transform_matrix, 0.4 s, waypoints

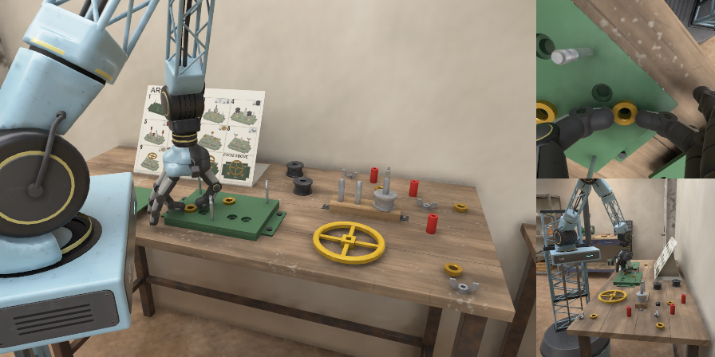R 287 393 31, -3 2 -100, -100 -9 2, 25, tips 0 -26 158, 30 95 176, 0 22 160, -30 96 176. Base. Camera 244 -537 510, 24 88 -40, 96 -27 -1
matrix: 0.085 -0.996 -0.025 0.287 -0.996 -0.086 0.018 0.393 -0.020 0.024 -1.000 0.031; gripper: 0.025; thumb: 0.000 -0.026 0.158; index: 0.030 0.095 0.176; middle: 0.000 0.022 0.160; ring: -0.030 0.096 0.176
base: 0.000 0.000 0.000

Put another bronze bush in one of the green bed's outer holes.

matrix: 0.084 -0.996 -0.024 0.288 -0.996 -0.085 0.018 0.392 -0.020 0.023 -1.000 0.030; gripper: 0.029; thumb: 0.000 -0.029 0.158; index: 0.030 0.096 0.176; middle: 0.000 0.024 0.160; ring: -0.030 0.095 0.176
